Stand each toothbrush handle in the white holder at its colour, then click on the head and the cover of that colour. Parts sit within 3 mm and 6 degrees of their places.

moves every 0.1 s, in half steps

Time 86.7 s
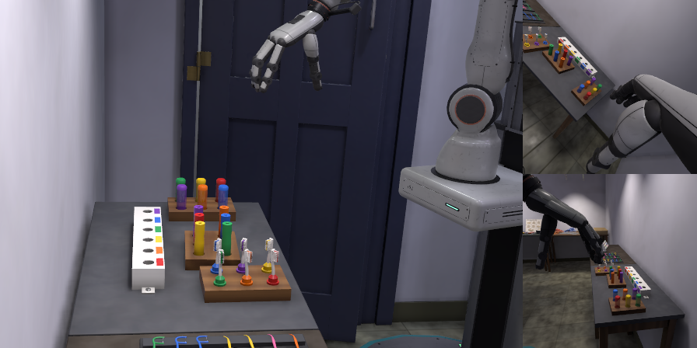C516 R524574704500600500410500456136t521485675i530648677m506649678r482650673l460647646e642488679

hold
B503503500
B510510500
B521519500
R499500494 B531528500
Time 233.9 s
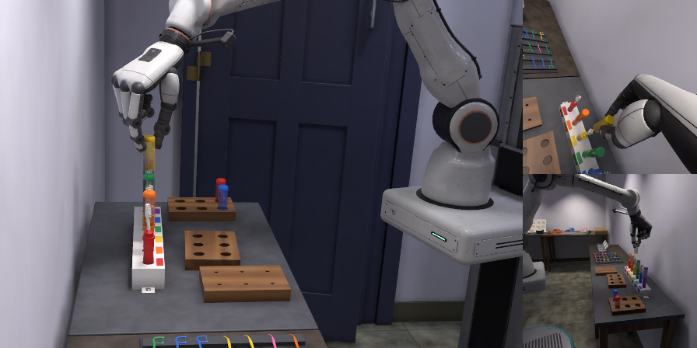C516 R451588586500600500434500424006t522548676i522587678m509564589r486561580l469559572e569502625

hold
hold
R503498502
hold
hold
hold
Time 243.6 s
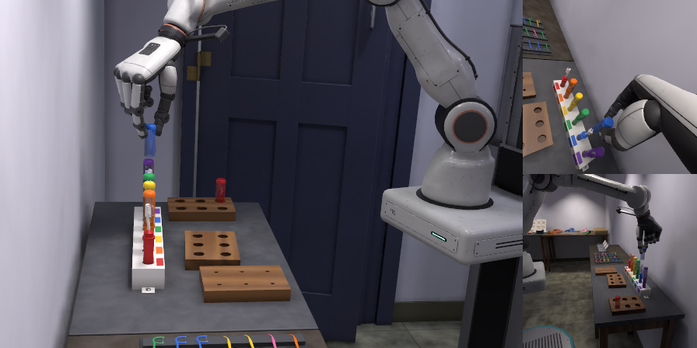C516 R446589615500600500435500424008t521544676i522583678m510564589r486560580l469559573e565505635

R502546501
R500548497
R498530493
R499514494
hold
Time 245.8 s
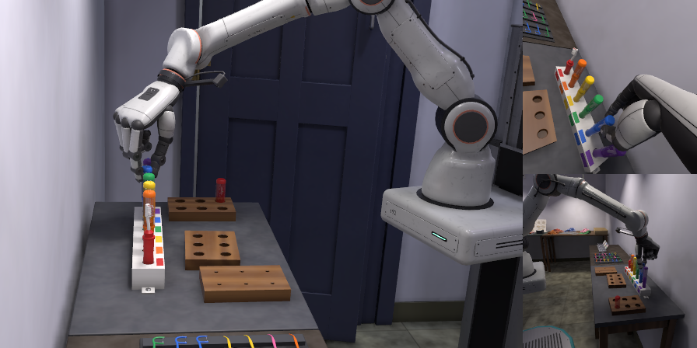C516 R445612615499600499435499424005t520549675i522587679m510564590r485561580l469559572e559510636

Rt500499500i500502500
Rt500499500i500502500
R503498500t501499500i500502500
Rt501491501i499508499m500498504r500499502l501498504
R503492500t501484501i499512499m500499505r501495505l500498504
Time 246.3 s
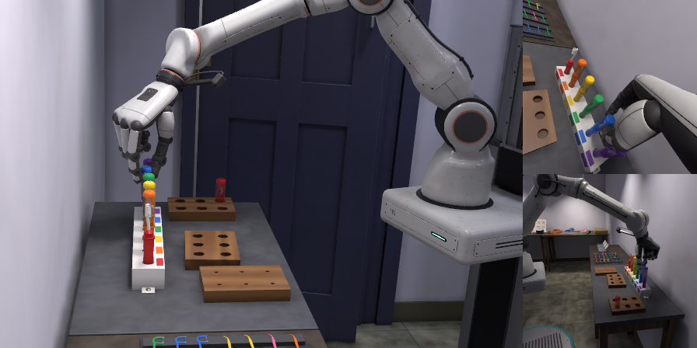C516 R445612615500600500435500424011t521545675i522592679m510564591r485561581l469558573e559510635

R502480501t500488501i499509499m499498511r500497509l501498508
R503464502t500494501r500499506l501499506
R512446514m499500504r500500504
R523438529i500499500m500500503r500500503l500500502
R540458554m500500503r500500503l500500503
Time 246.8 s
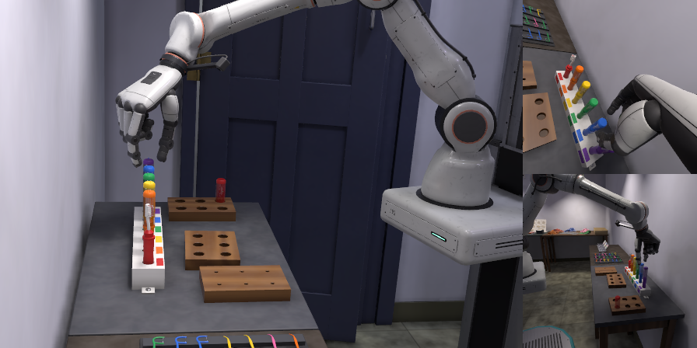C516 R447602618499600500435499424027t521533677i521601678m509562601r486557590l469556581e564506636

R553490573m500500503r500500503
R559514582m500501503r500500503
R559524582l501499501
R560530581
R558532580
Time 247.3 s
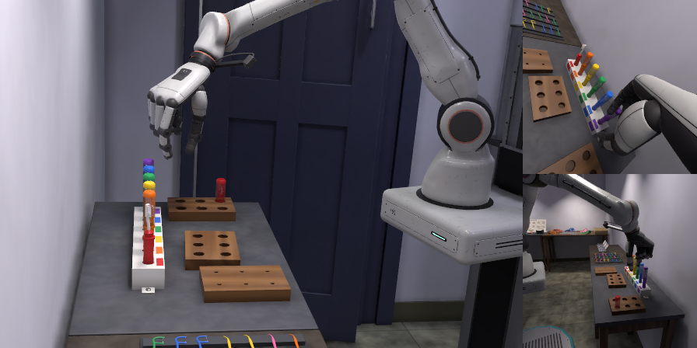C516 R462605639499600499435499424027t521533677i521601678m509562605r486557594l470555584e573501643

R559534578
R558534577
R556538576
R555542574
R549544568
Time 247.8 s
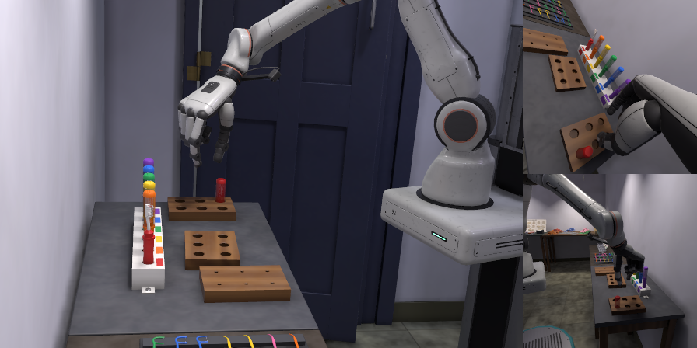C516 R477615660499600499435499424027t521533677i521601678m509562605r486557594l470555585e577500650

R540542557
R526534536
R515526516
R508514506
R504504501
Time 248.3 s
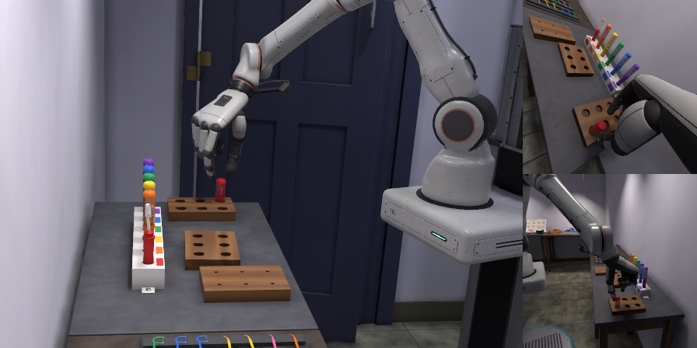C516 R483623669500600499435499424027t521533677i521601678m509562605r486557594l470555585e576502655

hold
R501498498
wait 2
R501498498
R500498497
hold
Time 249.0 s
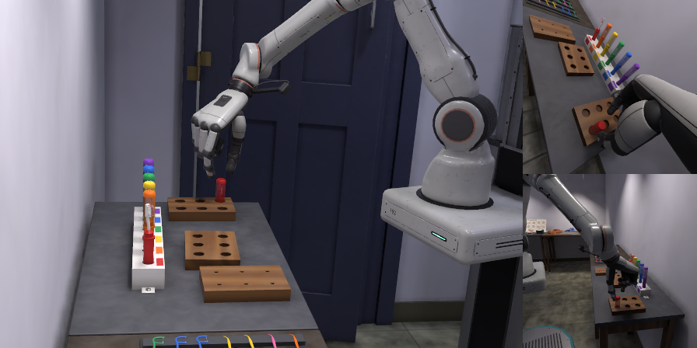C516 R483623669500600500435500424027t521533677i521601678m509562605r486557594l470555585e576502655

hold
hold
R501510498t500505500i500495500
R502522497
R502532497t500505500i500495500
R501534498t500504500i500495500
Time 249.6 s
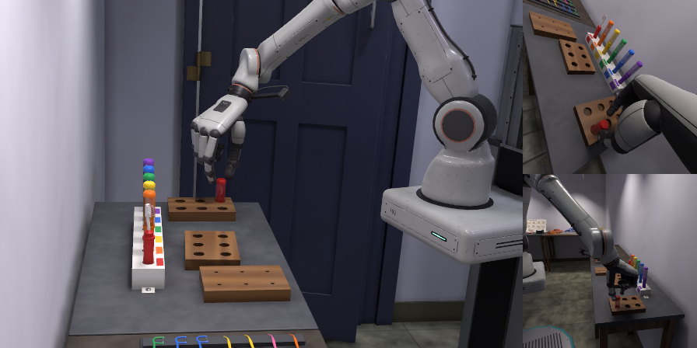C516 R483628669500600500435500424020t521538677i522596678m509562605r486557594l470555585e574504656

R503528500t500504500i500495500
R503518500t500504500i500494500
R501508498t500504500i500494500
Rt500504500i500494500
Rt500504500i500494500
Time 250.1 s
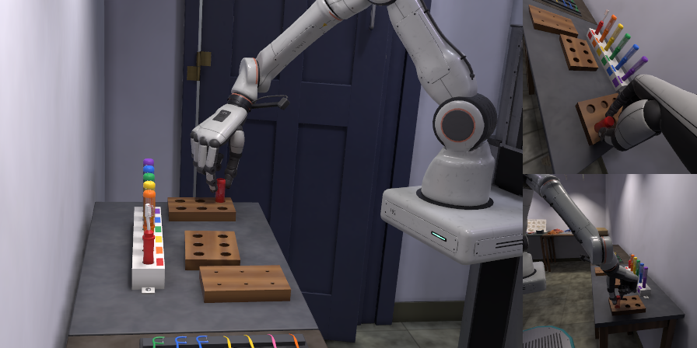C516 R483632669500600500435500424010t521544677i522588678m509562605r486557594l470555585e572505657

Rt500504500i501494500
Rt500502499i500496499
Rt500508498i501492497m500500497r500500497l500501498
Rt501514496i502487495m500499495r500500496l501500496
R503494500t501516495i502486495m500500495r500500496l501501496
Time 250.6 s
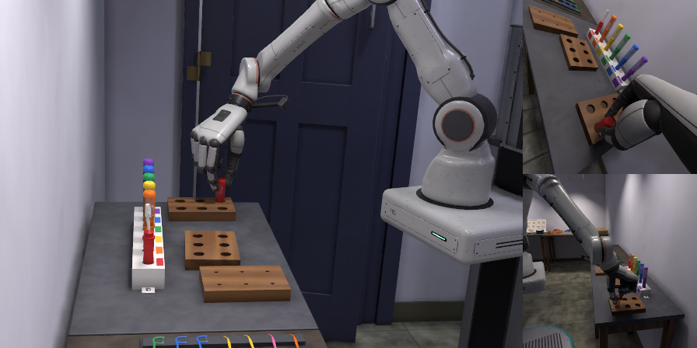C516 R483632669500600500435500424007t521545677i522584678m509562603r486557591l470556583e572505657

R501472498i502486496m500500495r500500496l501501496
R500446493m500500496r500500496l501501496
R494424471m500500496r500501496
R487418446t501514496m500500496r500501496l500501497
R482426423m500500496r500501496l500501497
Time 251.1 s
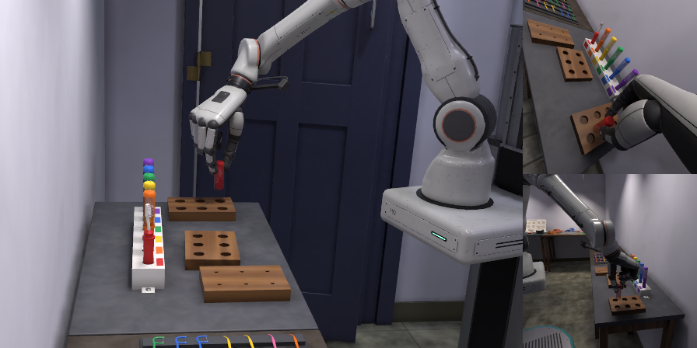C516 R481618663500600500435500424006t521546676i522585678m509563596r486558585l470557577e578500651

R480442409m500500496r500501496l500501497
R477454399m500500496r499501497l500501497
R475462398
R475468398m500501497r499502498l500501498
R475470395
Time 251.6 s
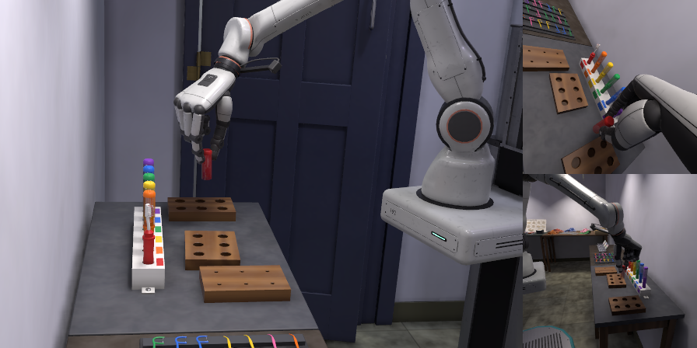C516 R475606636501600500435501424006t521546676i522585678m509563591r486559581l469559573e582496640

R475472395
R475472395i503485495r500502499
R475472398
R475472398
R475470395
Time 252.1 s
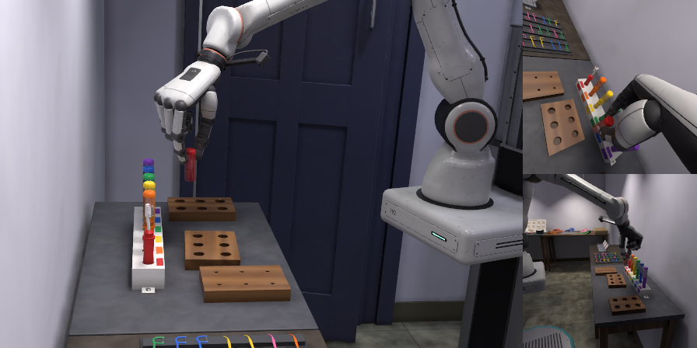C516 R468599608501600500435501424007t521546676i523585678m509564589r486561579l469559572e581496632

R475470395
R475472395
R474474400
R474472397
R475474398
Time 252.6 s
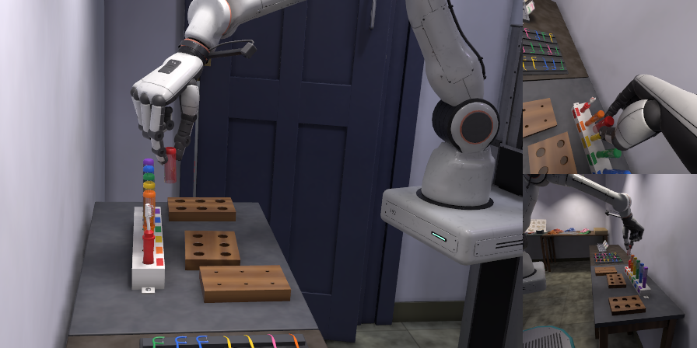C516 R460591579501600500435501424007t521546676i523585678m509564589r486561579l469559572e576498623

R476476404
R479480413
R486488435
R489496460
R495500484t502514496
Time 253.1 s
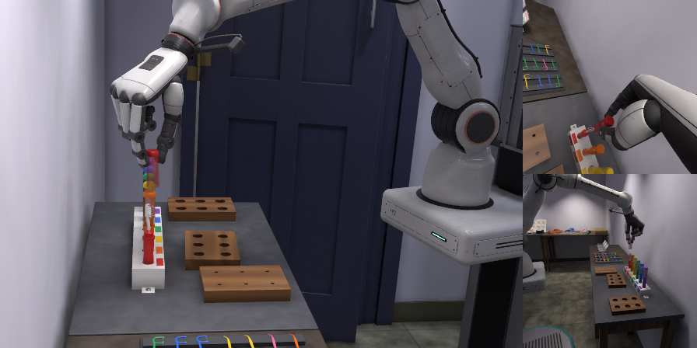C516 R455588558500600500435501424007t521546676i523585678m509564589r486561579l469559572e570503616

R500500497
hold
hold
hold
hold
R502498504
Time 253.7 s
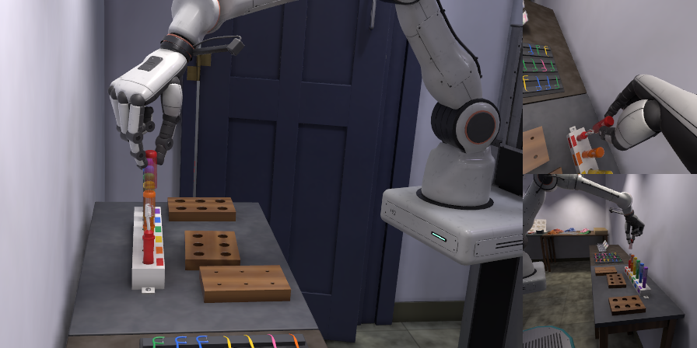C516 R455588558500600500435500424007t522546676i523585678m509564589r486561579l469559572e570503616

hold
hold
hold
R500524503498500503500
R499548504495500506500
R503550502
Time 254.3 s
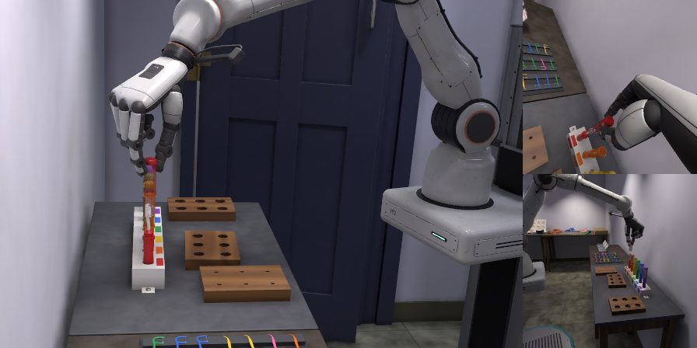C516 R455593558498600498435497424007t522546676i523585678m509564589r486561579l469559572e570503616

R506530499498500503500
R507514498
R504504501
hold
hold
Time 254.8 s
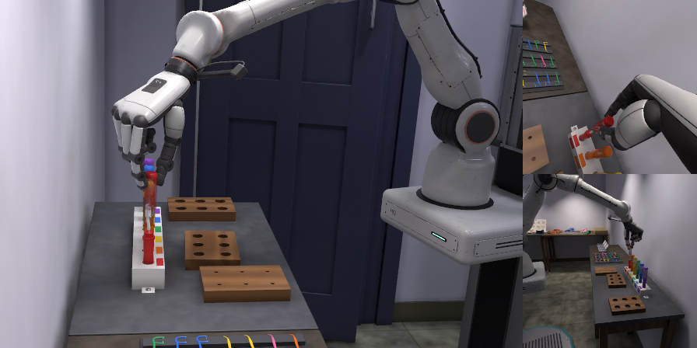C516 R455598558497600497435496424007t522546676i523585678m509564589r486561579l469559572e570503616

R500522503t504528491i504472489m500500502r500499501l501499502
R499548502t506545480i508456477r500499502
R499560502t508553473i511449470m500500501r500500501
R500552503t507553473i511448470m500500499r500501499l500501500
R505544504l500501499
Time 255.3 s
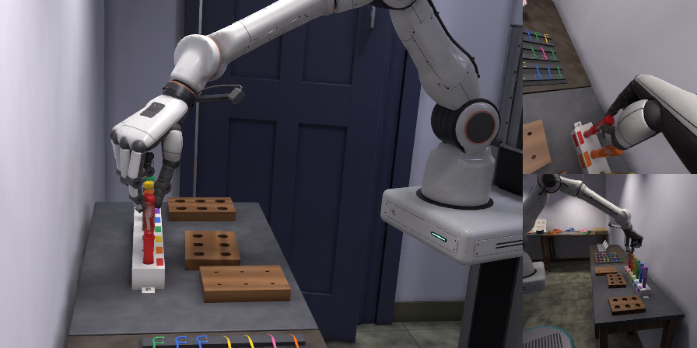C516 R455610558497600497435496424004t523549675i522586678m510564590r486561581l469559573e566505615

R505534504t507550474i512446469
R503526502t507549475
R506532505
R505532504t505546477i512443468m500500499r499500499
R506530502t505548475i512444470
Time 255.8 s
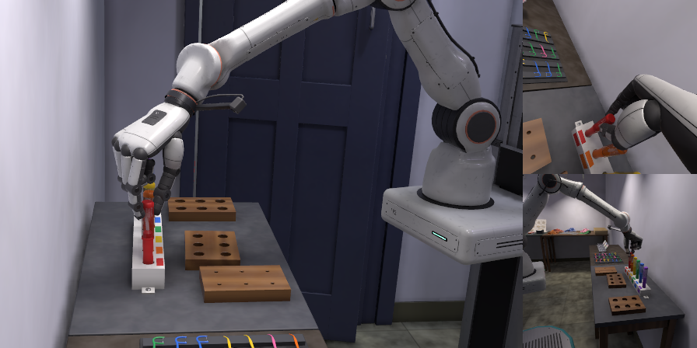C516 R455613558495600496435494424002t523552674i522588678m510564589r485561580l469559572e565506615

hold
hold
R503514500t504537483i509455480
R501500498t501513496i503484496
R500500497t500499500i500501500
R500500500t500499500
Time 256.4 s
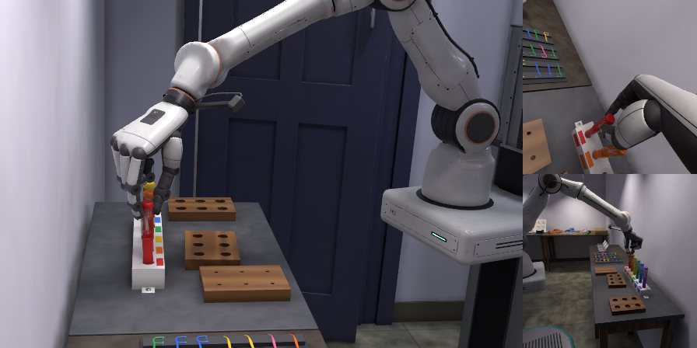C516 R455612558496600497435495424005t523550675i522590678m510563589r485561580l469559572e565506615

Rt500499499i499502499
Rt500499500i499502500
R503498502t500493500i500505500m500499503r500499502l500499502
R503492502t499484502i500511500r500498506l500500504
R502478501t499480502i500515500m499500507r500498505l501497507
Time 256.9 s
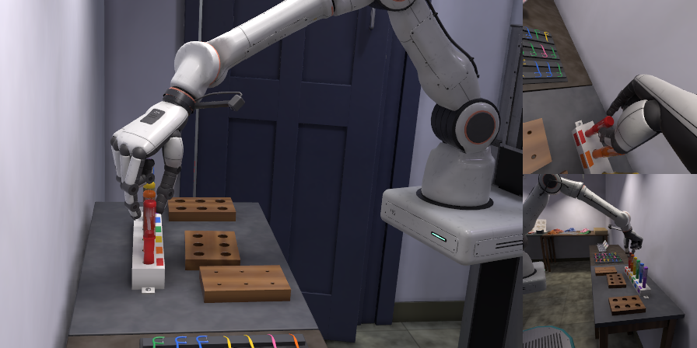C516 R455611558497600497435496424021t522538676i521599678m510563592r485559584l468559575e566506615

R502460501501500498500t499480502i500516500m499500509r500498509l501499504
R504430501t500482501i500516500m499500509l501498506
R509406501501500498500t500482500i500516500m500500508r500499507l501499505
R531400505i500510500m500499506r500500503l501498504
R555410510501500498500r500500502l501500502
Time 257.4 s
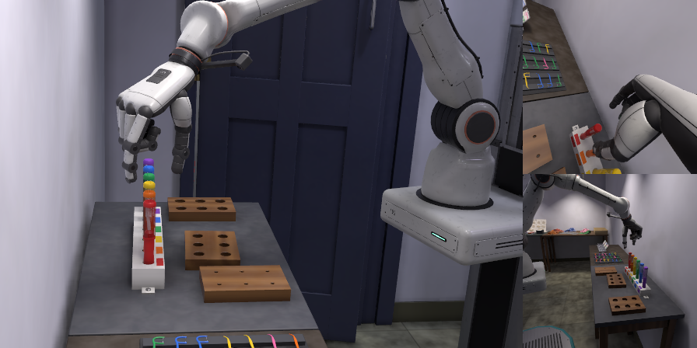C516 R459591559497600498435497424058t521512677i521622678m509562605r486557593l469555583e573501617

R581434512502500497500l501500501
R598458515
R600478516502500497500
R593486516
R569494511
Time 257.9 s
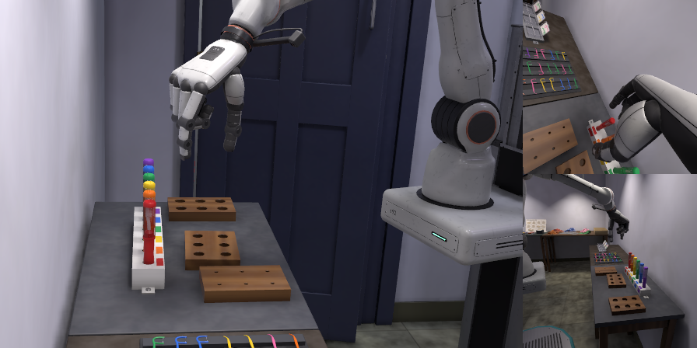C516 R483582563498600499434498425060t521511677i521622678m509561605r486557594l470556584e595491623

R547496507502498494500
R522500504
hold
R502502501501500498500
hold
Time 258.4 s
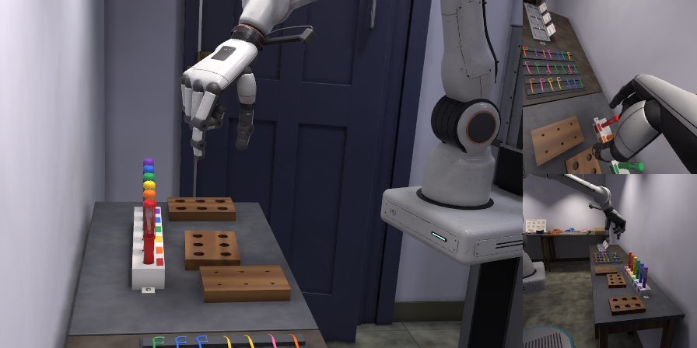C516 R487582563500600500435500424060t521511677i521622678m509561605r486557594l470556584e600490624

hold
R502498501
hold
hold
hold
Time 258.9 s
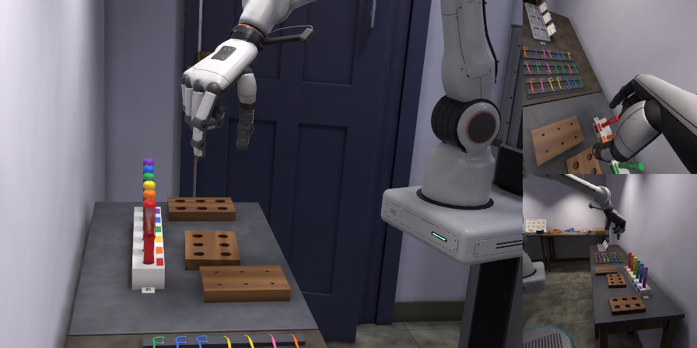C516 R487582563500600500435500424060t521511677i521622678m509561605r486557594l470556584e599490624

hold
hold
hold
hold
hold
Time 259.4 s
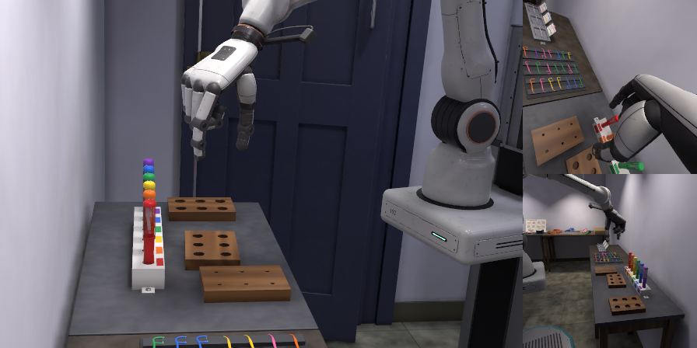C516 R487582563500600500435500424060t521511677i521622678m509561605r486557594l470556584e599490624

done
